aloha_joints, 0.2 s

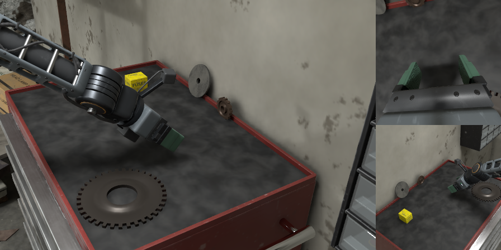R joints 13 32 95 50 15 118, 668 -102 49, 70 5 -71, 7 -100 0, 82. Torso joints 502. Camera 306 -772 525, 46 72 -52, 85 -52 2
[0.229, 0.555, 1.651, 0.879, 0.268, 2.065, 0.87, 0.502]

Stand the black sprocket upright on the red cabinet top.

[0.274, 0.473, 1.699, 0.436, 0.469, 2.454, 0.87, 0.502]
